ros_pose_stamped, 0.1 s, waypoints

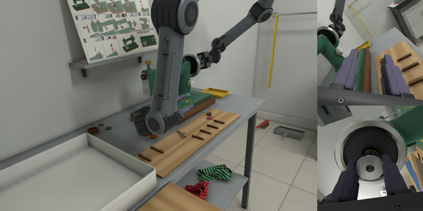R 391 -73 199, -2 100 0, -26 0 -97, 39. L 154 328 145, 1 -100 0, -72 -1 -69, 38. Base. Camera -327 950 449, 66 -66 -36, -72 -69 -7
right_pose: {position: {x: 0.3906, y: -0.0730, z: 0.1988}, orientation: {x: -0.702, y: 0.087, z: 0.098, w: 0.700}}
right_gripper: {position: 0.0385}
left_pose: {position: {x: 0.1536, y: 0.3280, z: 0.1453}, orientation: {x: 0.282, y: -0.650, z: 0.651, w: 0.275}}
left_gripper: {position: 0.0379}
base: {forward: 0.0000, left: 0.0000, turn_left: 0.000}

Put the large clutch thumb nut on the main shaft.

right_pose: {position: {x: 0.3905, y: -0.0701, z: 0.1988}, orientation: {x: -0.702, y: 0.091, z: 0.098, w: 0.699}}
right_gripper: {position: 0.0325}
left_pose: {position: {x: 0.1534, y: 0.3278, z: 0.1452}, orientation: {x: 0.282, y: -0.649, z: 0.652, w: 0.274}}
base: {forward: 0.0002, left: -0.0006, turn_left: 0.000}
